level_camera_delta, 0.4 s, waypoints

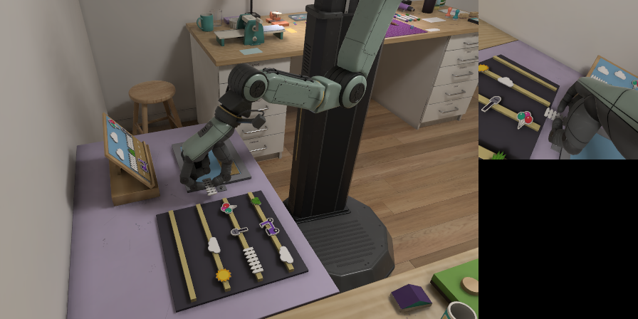R -77 549 642, 8 98 -16, -96 3 -29, 7, tips 22 37 129, 24 73 130, 8 54 78, -14 50 69. Base. Camera 577, 0 59 81, 100 1 0

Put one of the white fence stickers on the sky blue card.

R514511587501501495493t500504498i500497499m500500500r500500500 B500500500
